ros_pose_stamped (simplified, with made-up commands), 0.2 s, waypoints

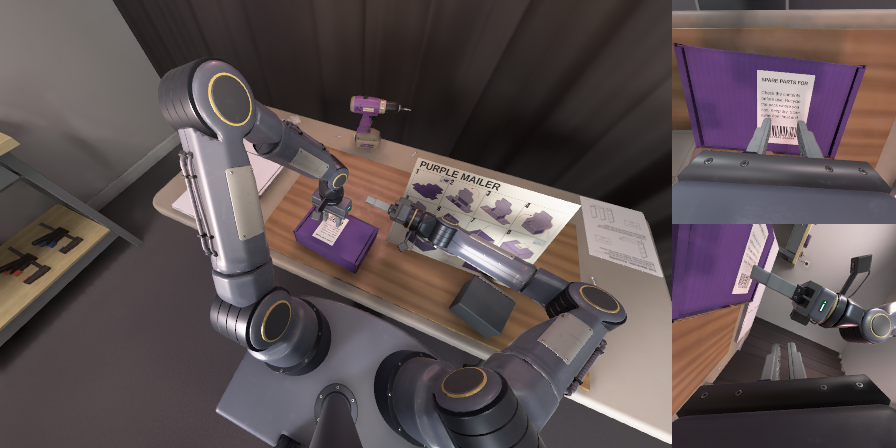R 480 100 189, 13 99 0, -49 7 87, 10. L 416 201 109, 0 0 -100, 12 99 0, 36. Base. Camera 36 27 761, 48 21 -85, 39 -92 0
right_pose: {position: {x: 0.4802, y: 0.1002, z: 0.1887}, orientation: {x: -0.139, y: 0.695, z: 0.669, w: 0.225}}
right_gripper: {position: 0.0102}
left_pose: {position: {x: 0.4159, y: 0.2011, z: 0.1092}, orientation: {x: 0.059, y: 0.998, z: 0.000, w: 0.001}}
left_gripper: {position: 0.0361}
base: {forward: 0.0000, left: 0.0000, turn_left: 0.000}

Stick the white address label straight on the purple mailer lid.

right_pose: {position: {x: 0.4804, y: 0.1001, z: 0.1886}, orientation: {x: -0.139, y: 0.695, z: 0.669, w: 0.225}}
left_pose: {position: {x: 0.4432, y: 0.1981, z: 0.1085}, orientation: {x: 0.059, y: 0.998, z: 0.000, w: 0.000}}
base: {forward: 0.0001, left: -0.0001, turn_left: 0.000}
